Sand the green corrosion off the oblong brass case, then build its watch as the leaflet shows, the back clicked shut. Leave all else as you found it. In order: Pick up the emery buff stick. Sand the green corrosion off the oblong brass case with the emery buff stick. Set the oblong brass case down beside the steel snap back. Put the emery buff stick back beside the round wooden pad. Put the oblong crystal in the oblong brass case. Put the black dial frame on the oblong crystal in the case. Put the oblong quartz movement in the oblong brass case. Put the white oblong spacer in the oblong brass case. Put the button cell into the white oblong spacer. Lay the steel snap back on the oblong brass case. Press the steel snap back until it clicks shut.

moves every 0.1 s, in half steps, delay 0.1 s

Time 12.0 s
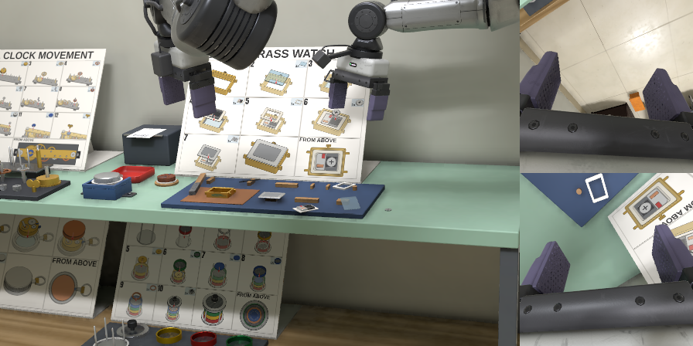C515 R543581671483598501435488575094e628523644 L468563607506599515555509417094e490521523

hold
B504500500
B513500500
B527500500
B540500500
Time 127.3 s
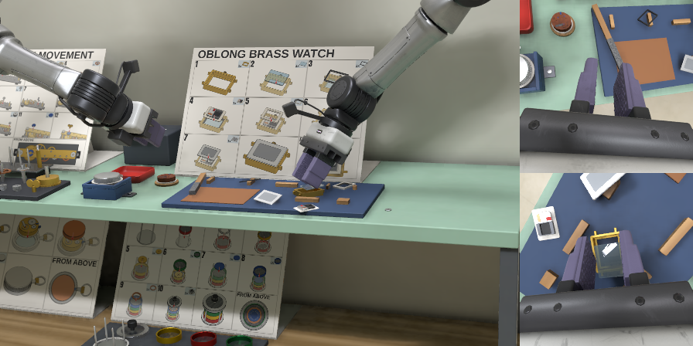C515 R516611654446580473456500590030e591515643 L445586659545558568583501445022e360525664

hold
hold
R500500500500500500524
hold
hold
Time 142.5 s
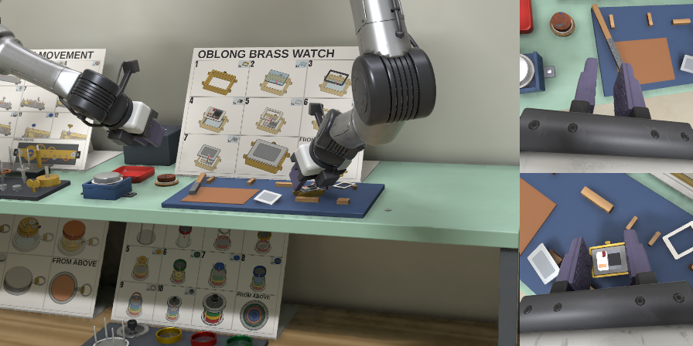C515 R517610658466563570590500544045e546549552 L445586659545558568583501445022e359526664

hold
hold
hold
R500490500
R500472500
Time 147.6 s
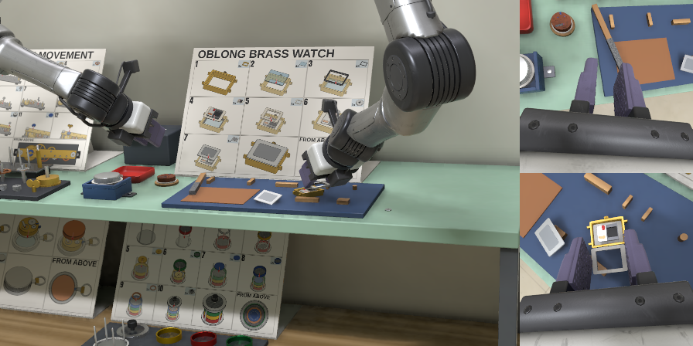C515 R521607650464558573589500545039e556543545 L445586659545558568583501445022e360525664

R481512534
R482512532
R488512529498500499500
R491510521
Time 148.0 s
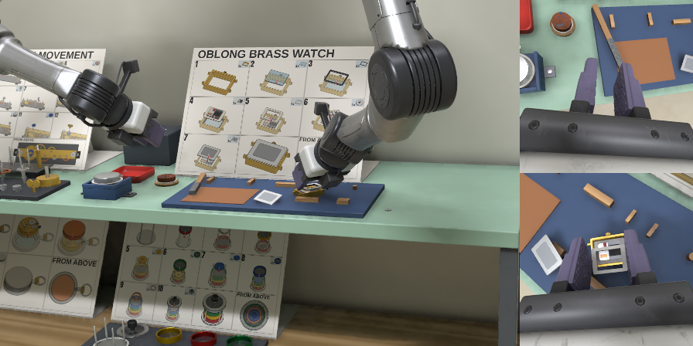C515 R518610656464558573590500544039e551547551 L445586659545558568583501445022e359525664

R493504512
R498502503
hold
hold
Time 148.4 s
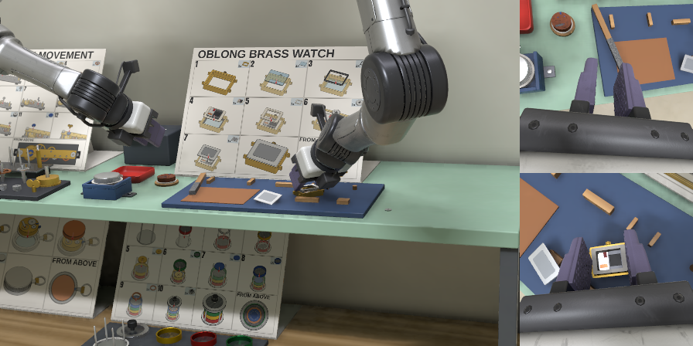C515 R517610658464559573590500544039e549548552 L445586659545558568583501445022e360525664

R500498500500500500510
hold
R500500500
hold
R500496500
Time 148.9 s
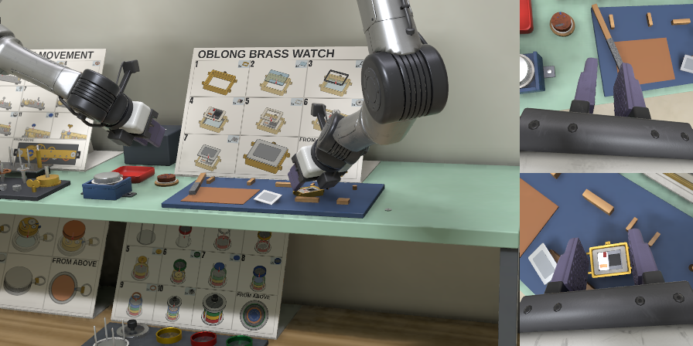C515 R517610658464559573590500544049e549548552 L445586659545558568583501445022e360525664

R500478500
R507462495500502500500
R531466476500506500500e512480466
R561478459500512500500e533470455
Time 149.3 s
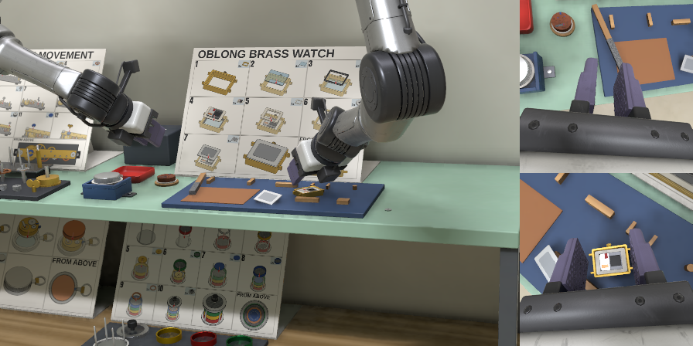C515 R518605657465559573590500543049e549546548 L445586659545558568583501445022e360525664

R582490448500516500500
R585498444500518500500
R583502443500518500500
R583504443500516500500
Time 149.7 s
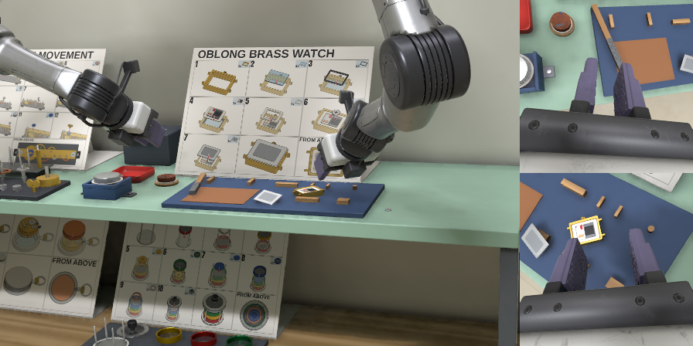C515 R534603646474559576595500532049e557538537 L445586659545558568583501445022e359526664

R583514446501516498500
R577526451501514498500
R555532462500512500500
R537530476500508500500
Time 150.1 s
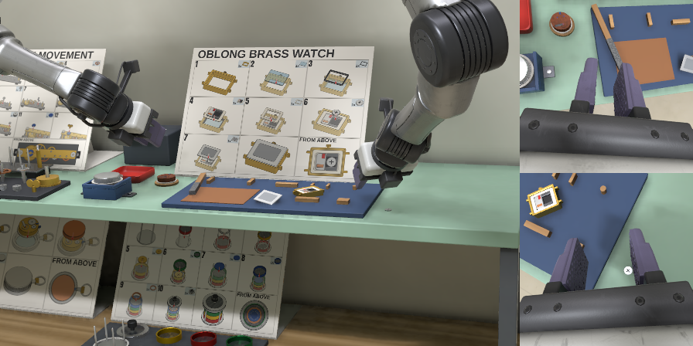C515 R552608634483559579598500521049e568530534 L445586659545558568583500445022e359526664

R516520490
hold
hold
hold
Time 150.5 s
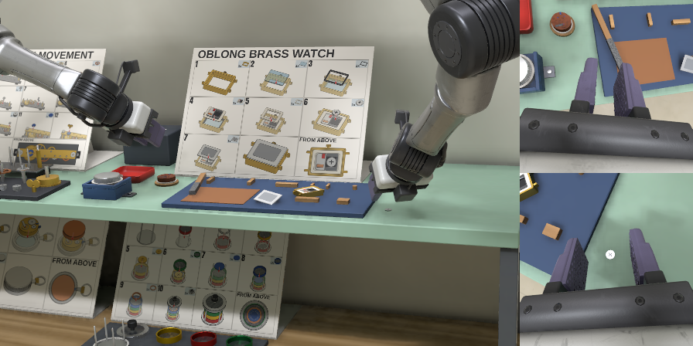C515 R554610633484559579598500520049e571530535 L445586659545558568583501445022e359526664

hold
R500500500500500500478
hold
hold
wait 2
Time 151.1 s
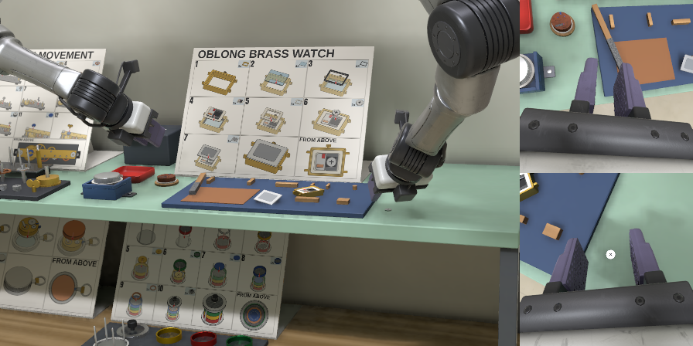C515 R554610633484559579598500520041e571530535 L445586659545558568583501445022e359526664

hold
hold
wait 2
R499508504
R498518509
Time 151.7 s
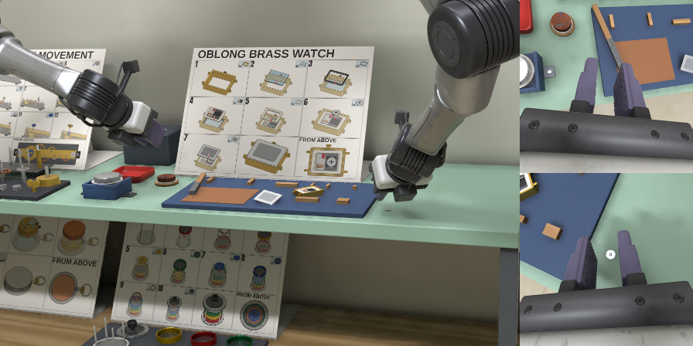C515 R554610633484559579598500520027e571530535 L445586659545558568583501445022e359526664

R499522512
R497520510
R498518506
R499516504
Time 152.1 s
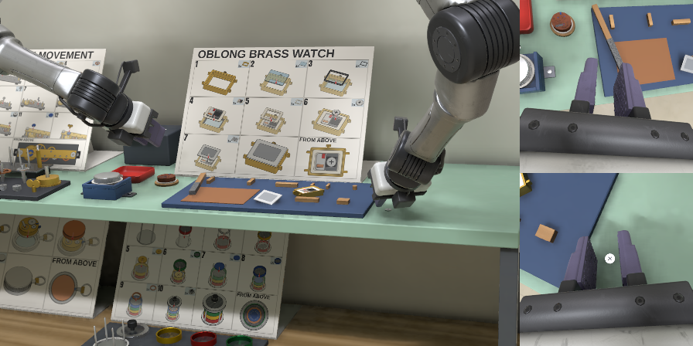C515 R553614635484559580598500520027e571533539 L445586659545558568583501445022e359526664

R500510503
hold
hold
R502504501500500500483
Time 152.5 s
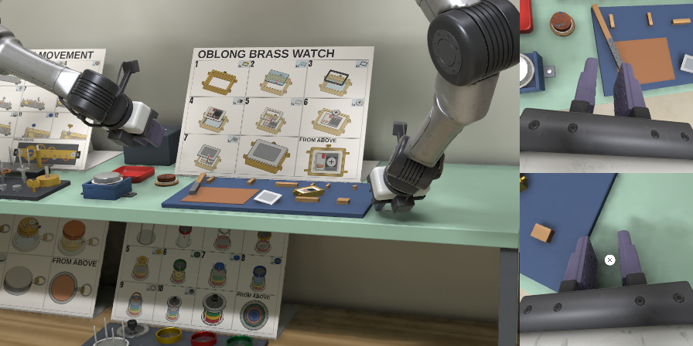C515 R553616635484558580598500520027e572533540 L445586659545558568583501445022e359526664

hold
hold
hold
hold
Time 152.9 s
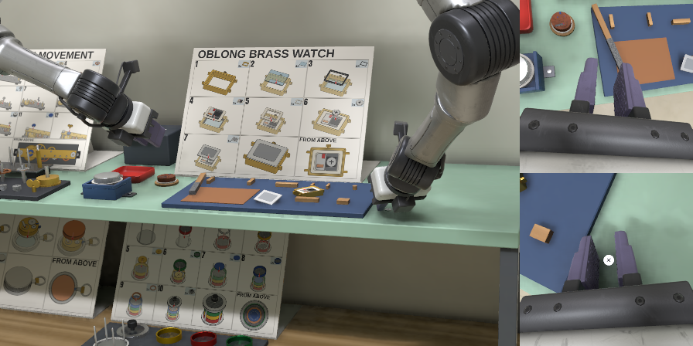C515 R554616635484558580598500520012e573533540 L446586659545557568583500445022e359526664

hold
hold
R496504499497500500497
R496492499
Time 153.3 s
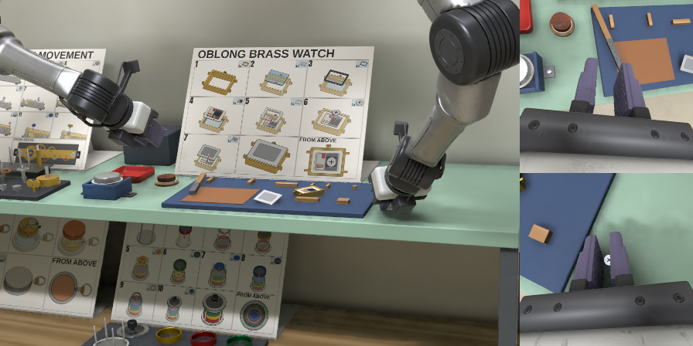C515 R554616636484559579598500520012e572533540 L446586659545558568583501445022e359526664

R496472499500500500500
R488450506500498500500
R472436513500494500500
R443446527500488500500e463506486
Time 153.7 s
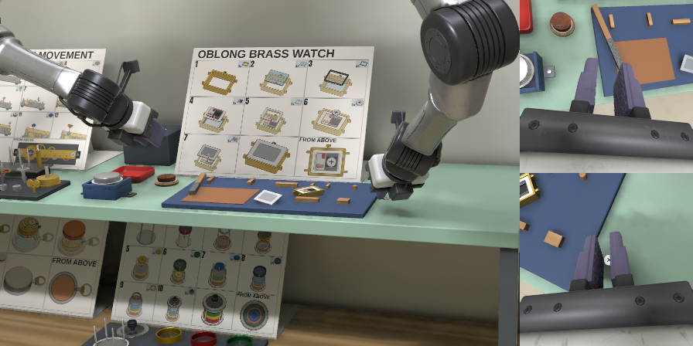C515 R551607637482559579598500522012e566532534 L446586659545558568583500445022e359526664

R419472538502480501500e469524514
R404496547503476500500e470538532
R400508546502476501500e469544542
R412514537500480500500e477538543
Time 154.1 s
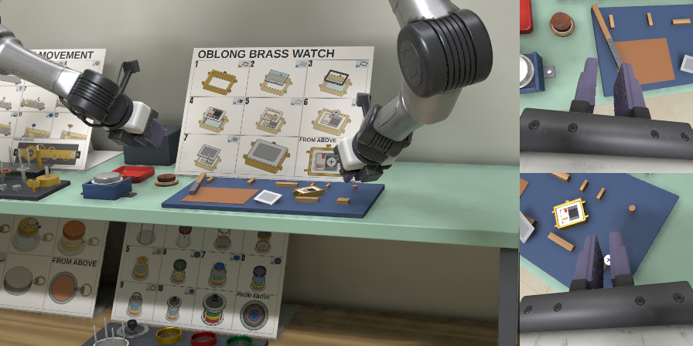C515 R532604645471558576593500536012e559539539 L445586659545558568583501445022e359526664

R436516529500484500500e486528537
R461514517500490500500e495516526
Re500508513
hold
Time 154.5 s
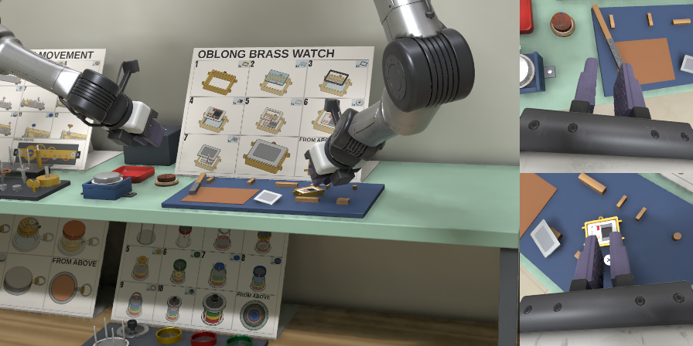C515 R523607650465558573590500543012e556543545 L445586659545558568583501445022e359526664

hold
hold
R493504512
R489510524
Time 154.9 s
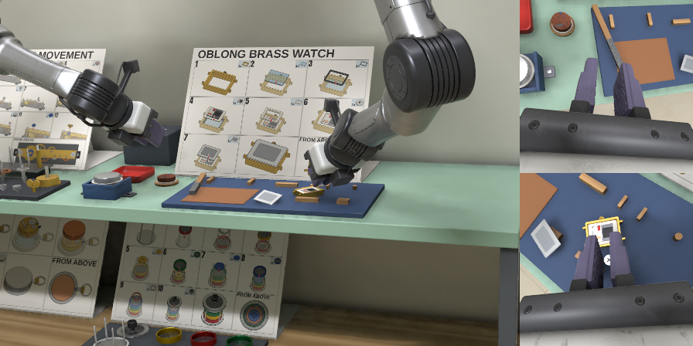C515 R522607651465558573590500543012e556543545 L445586659545558568583501445022e359526664

R484512533500498500500
R484510533
R488510529
R490508523
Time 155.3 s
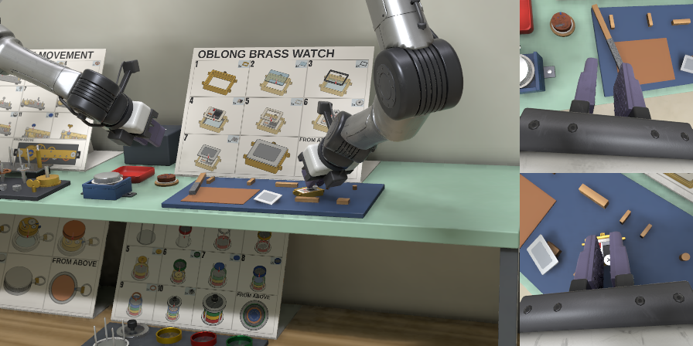C515 R519610657464558573590500544012e553547551 L445586659545558568583501445022e359526664

R494506511
hold
hold
hold
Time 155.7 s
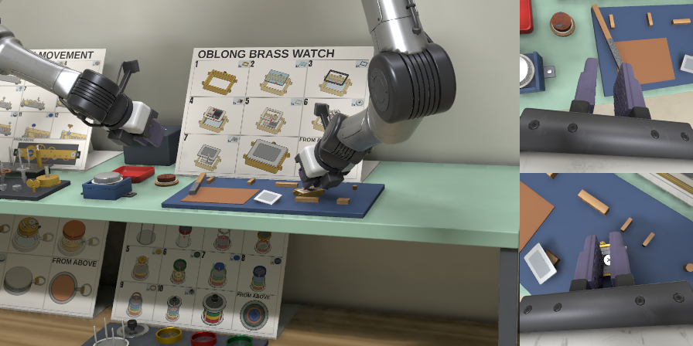C515 R519610658464559573590500544012e552548553 L445586659545558568583501445022e359526664

hold
R499500502
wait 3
R500500500500500500532
hold
hold
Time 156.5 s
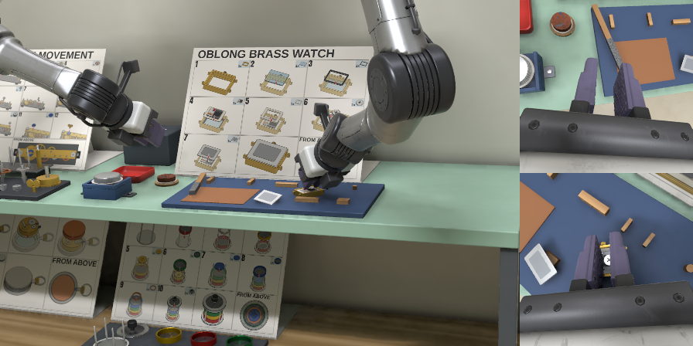C515 R519610658464559573590500544012e552548553 L445586659545558568583501445022e359526664

hold
hold
hold
hold
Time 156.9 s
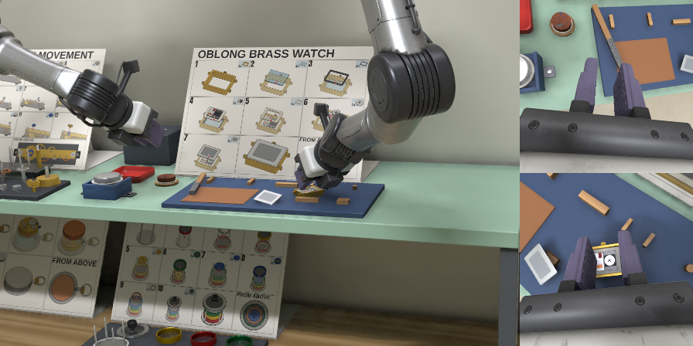C515 R519610658464559573590500544037e552548553 L445586659545558568583501445022e359526664

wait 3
R500500500500500500497
hold
R500486500
R498460499501498498500
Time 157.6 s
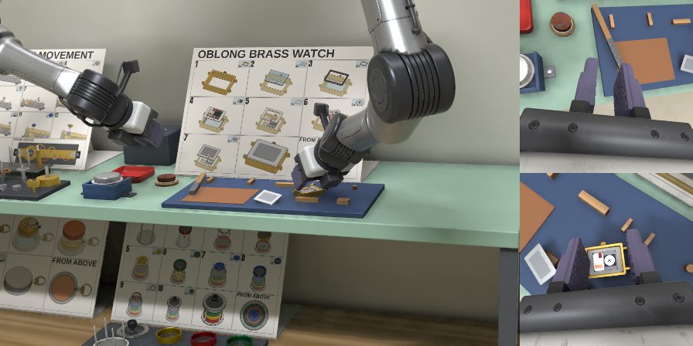C515 R519609658464558573590500544042e552548552 L445586659545558568583501445022e359526664

R483456492504490495500
R459474481509478489500
R444492474513470487500
R441500471514466486500
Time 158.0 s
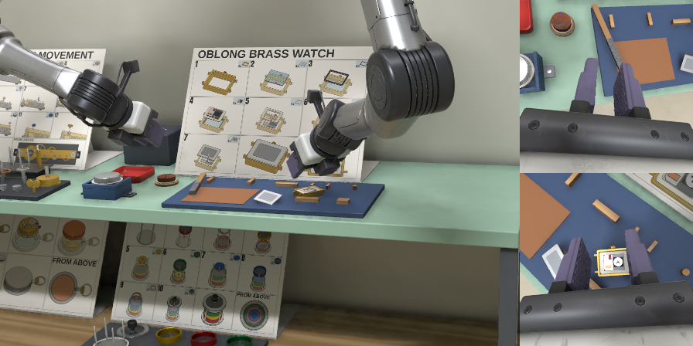C515 R513603656460557571585493553041e553547550 L445586659545558568583501445022e359526664

R441504471517466485500
R441508471517466488500
R447510474516470490500
R462510480512476491500
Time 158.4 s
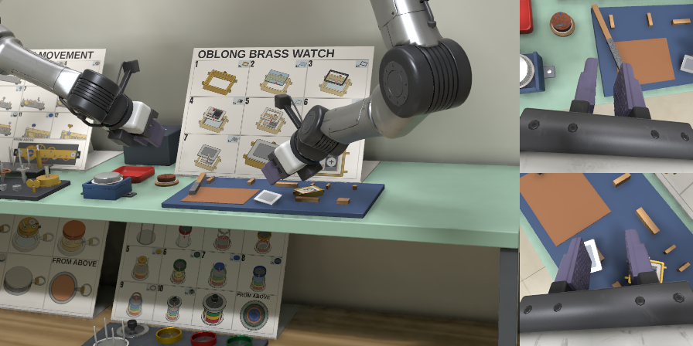C515 R501604650449554567568479570041e559546553 L445586659545558568583501445022e359526664

R476508486507484495500
hold
hold
hold
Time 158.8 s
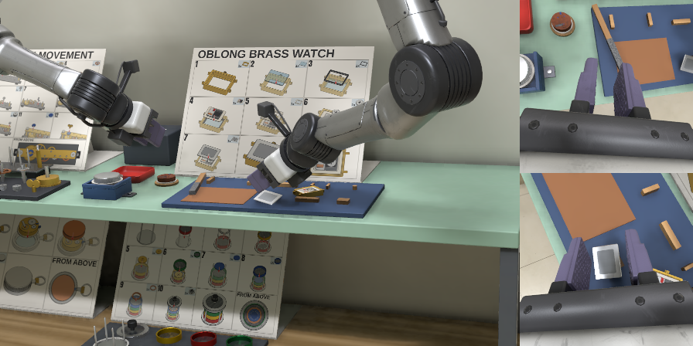C515 R496605648444553564561473575041e561547555 L445586659545558568583501445022e359526664

R498508503502500501500
R493516505
R492522507
R491520505
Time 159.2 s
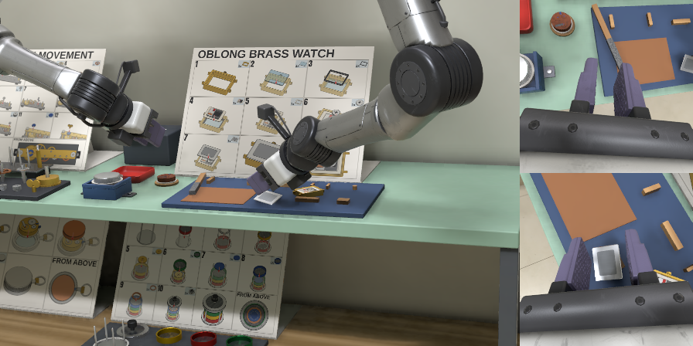C515 R496608648444552564561473575041e561548557 L445586659545558568583501445022e359526664

R493518505
R495514503
R497508500
hold
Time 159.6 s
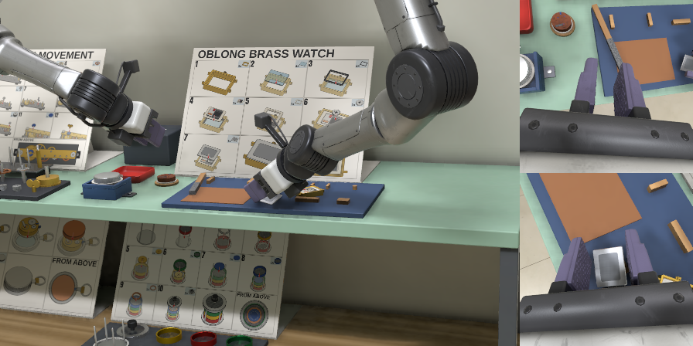C515 R494611649444552564561473575041e560549559 L445586659545558568583501445022e359526664

hold
hold
R500500500501500498491
hold
R500500500
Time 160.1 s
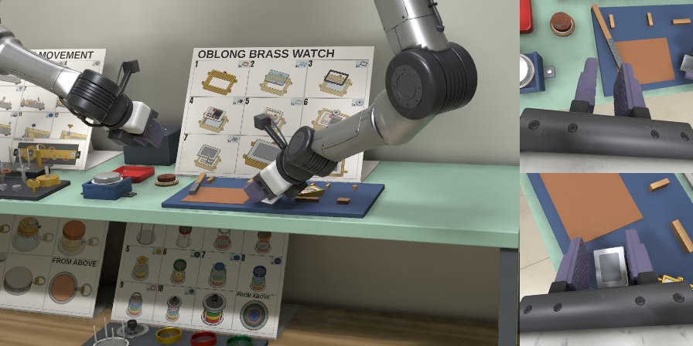C515 R494611649444552565561472575041e560549559 L445586659545558568583501445022e359526664

hold
hold
hold
R500488500
R500468500
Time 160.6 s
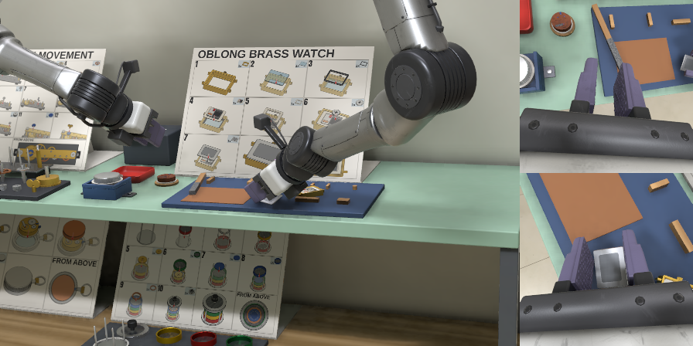C515 R494611649444552565561472575035e560549559 L445586659545558568583501445022e359526664

R506458502499494502500e526490500
R515464507495480503500e576484542
R529476512493468502500e611478585
R531490512492464501500e623468615
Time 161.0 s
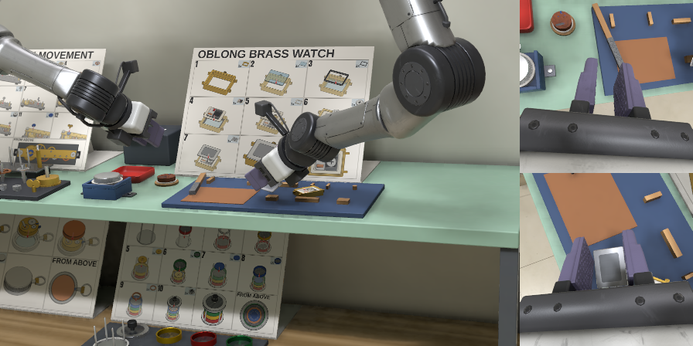C515 R497603650436553556551475582035e572546565 L445586659545558568583501445022e359525664

R531498509489462501500e620458633
R534500509489462501500e607446643
R537502508488462499500
R539504508490462497500
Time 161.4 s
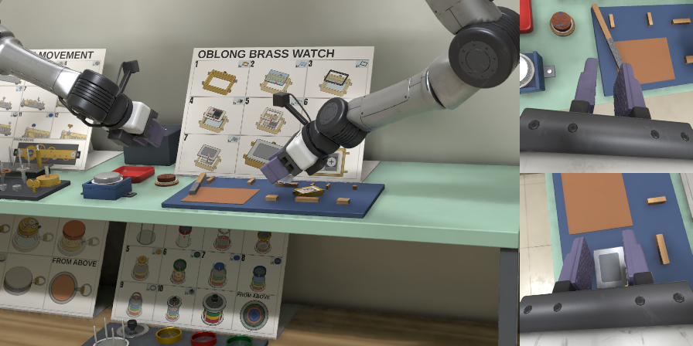C515 R503603652425556536531481593035e593536592 L445586659545558568583501445022e359526664

R537502508490462497500
R534500512490462497500
R531500509490462497500
R530500511490462497500
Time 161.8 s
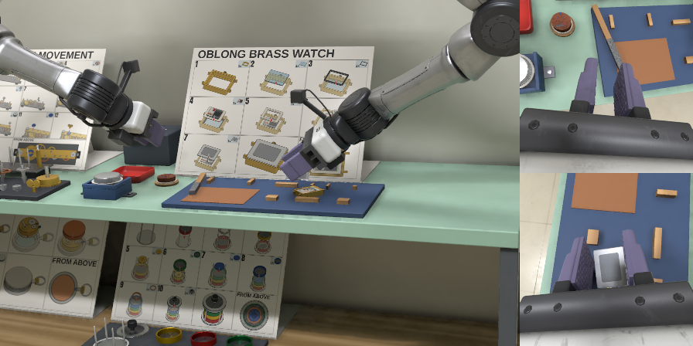C515 R511603654420560508501489599035e598530604 L445586659545558568583501445022e359526664

R533500510491462495500
R533500510492462494500
R532506508492462494500
R531514509492464494500
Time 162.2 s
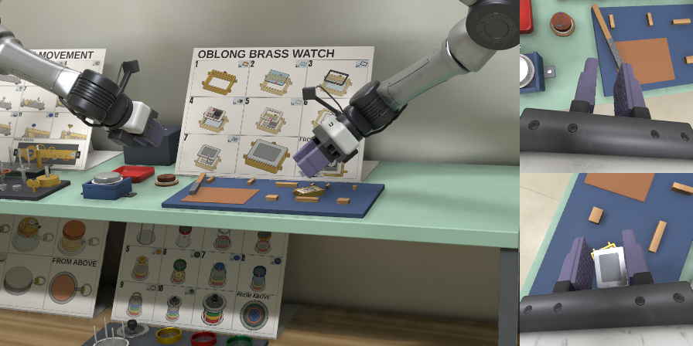C515 R518604656424562482474495596035e597529613 L445586659545558568583501445022e359526664

R528518509494468495500
R522516507497474495500
R513512503498484496500
hold
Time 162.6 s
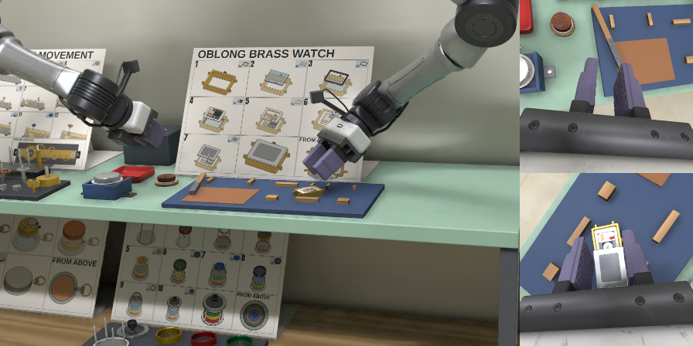C515 R522606657430563467457499590035e594529620 L445586659545558568583501445022e359526664

R501502498498498499500
hold
hold
R487504494
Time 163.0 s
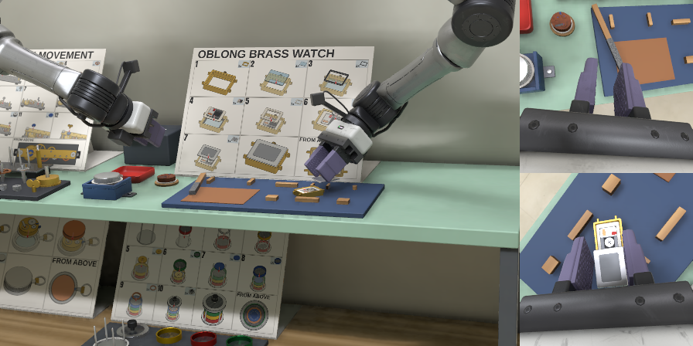C515 R522607657431564466455500589035e594529620 L445586659545558568583501445022e359526664

R476508489
R467512484501500498500
R467512484
R473512486501502498500
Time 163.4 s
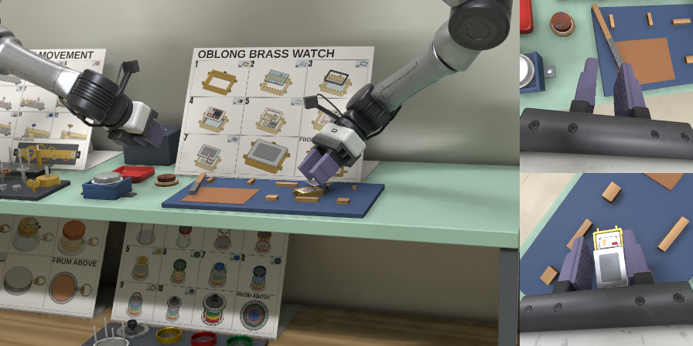C515 R517609655431564466455500589035e591531620 L445586659545558568583501445022e359526664

R480510490
R488506493
Re498498506
hold
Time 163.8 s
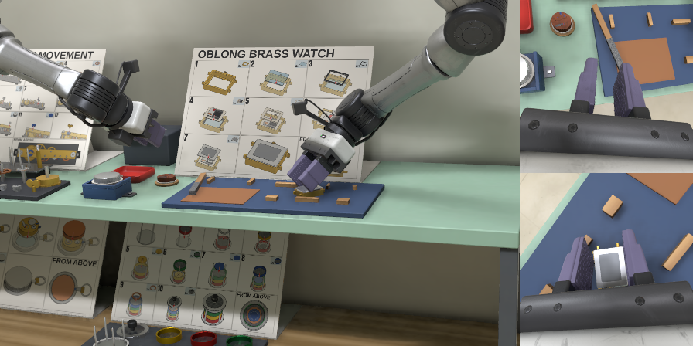C515 R514610653431565467456500590035e590532620 L445586659545558568583501445022e359525664

hold
hold
R500502500500498500500
hold
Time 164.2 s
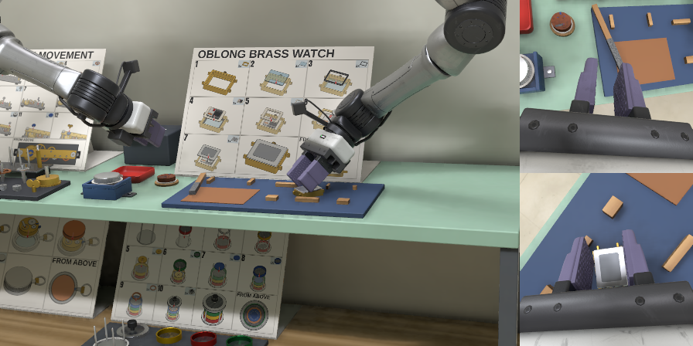C515 R514610653432565466455500589035e590532621 L445586659545558568583501445022e360525664

hold
R500502500500500500515
hold
hold
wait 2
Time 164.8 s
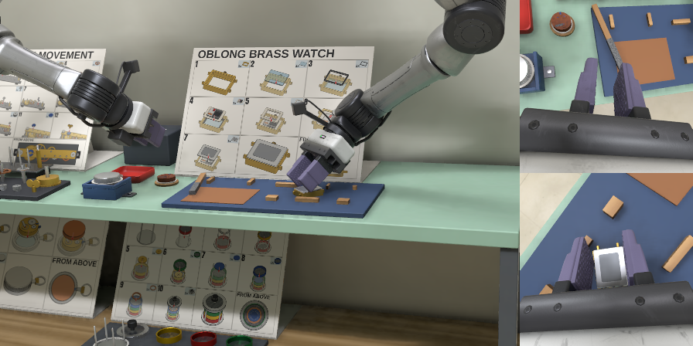C515 R514611653432565466455500589044e590532621 L445586659545558568583501445022e360525664

hold
R502498501
R508492503
R515486507
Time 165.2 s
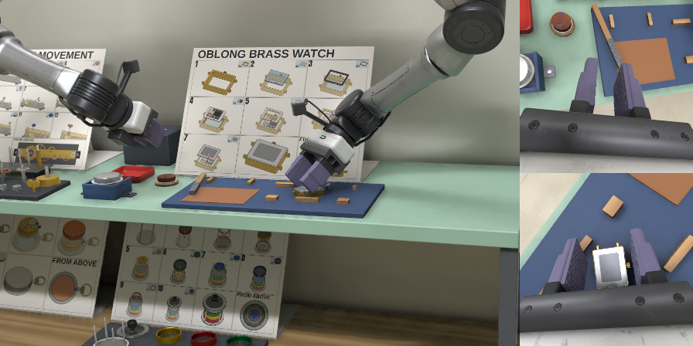C515 R514610653432565466455500589050e590531621 L445586659545558568583501445022e360525664

R513488506
hold
hold
hold
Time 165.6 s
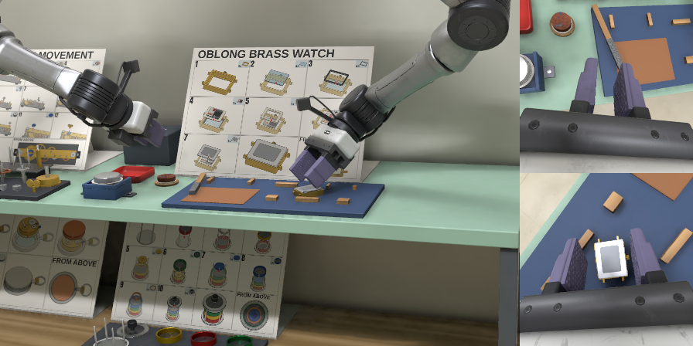C515 R516609654432565466455500589050e592530620 L445586659545558568583501445022e360525664

R500500500500500500464
hold
hold
hold
hold
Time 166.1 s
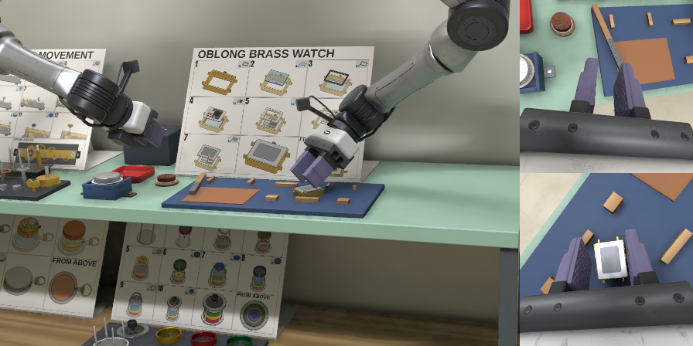C515 R516609654432565466455500589031e592530620 L445586659545558568583501445022e360525664

hold
hold
hold
R500502500
R500508500
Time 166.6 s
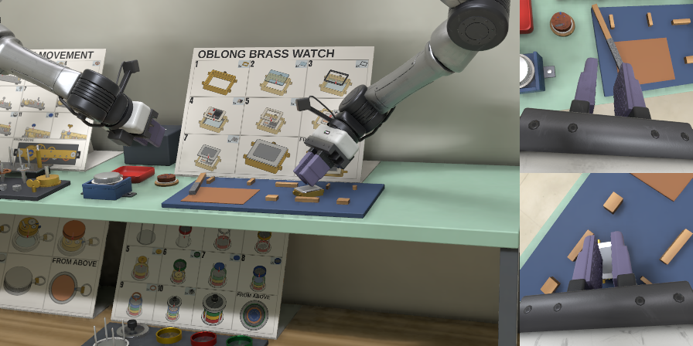C515 R516609654432565466455500589014e591530620 L445586659545558568583501445022e360525664

R499516502
R500520503
R503520502
hold
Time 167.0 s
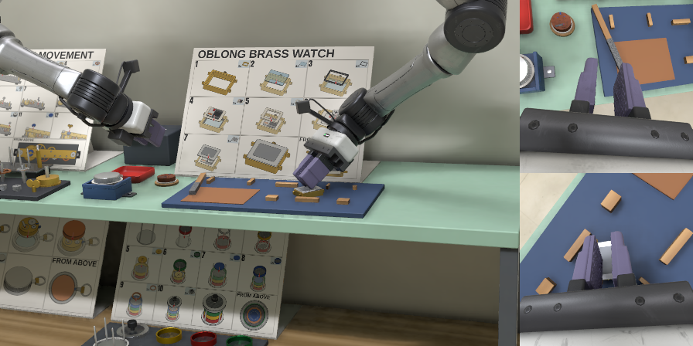C515 R516610655431564466455500589014e590532621 L445586659545558568583501445022e360525664

hold
hold
hold
R502484491500500497540 L498500499500500500540
R507448495500500497540 L498500499500500500540
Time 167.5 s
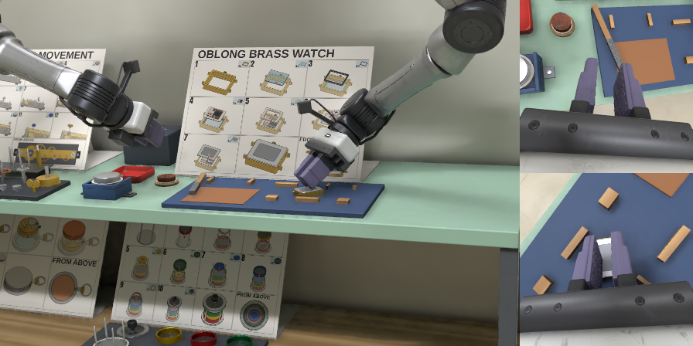C515 R516610655431564466455500589014e591531621 L446586659545558568583501445022e360526664

R524420511501500498540 L501498498500500500540
R547416527501500498540 L502498501500500500540
R558420530500500500540e548446500 L500500500500500500540
R557426527499500502540e543448501 L500500500500500500540
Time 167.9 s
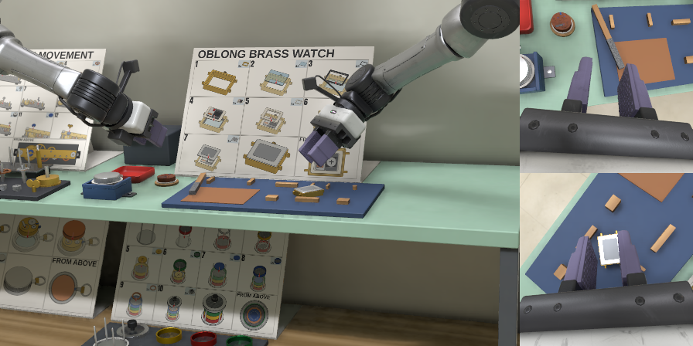C515 R522595657432565466455500589035e601521620 L445586659545558568583500445040e359526664

R548442523499500502540 L500500500500500500540
R535460517500500500540 L500500500500500500540
R517480508500500500536
R505492504
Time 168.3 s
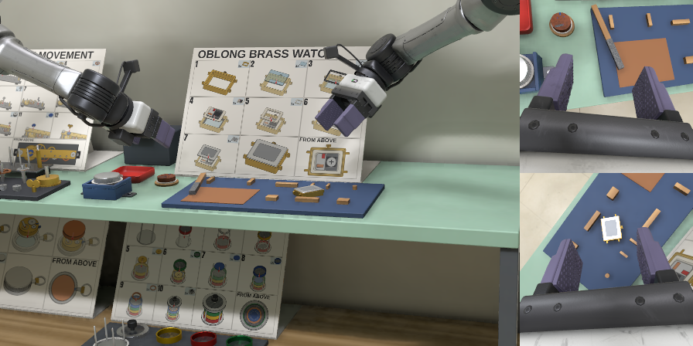C515 R531584662432565466456500590071e606515619 L445586659545558568583500444076e359525664

hold
hold
hold
hold
